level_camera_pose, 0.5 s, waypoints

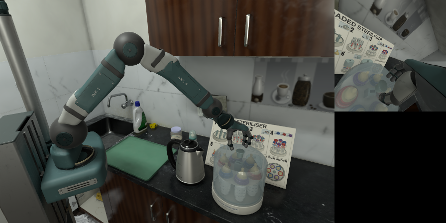R 275 468 704, 9 100 -2, 97 -8 24, 45, tips 16 17 124, 24 77 126, 6 77 126. Base. Camera 752, -3 38 92, 100 7 0
R569617426509600498597492524045t500500500i500500500m500500500 B500500500

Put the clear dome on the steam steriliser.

R544602421509600498597492524044
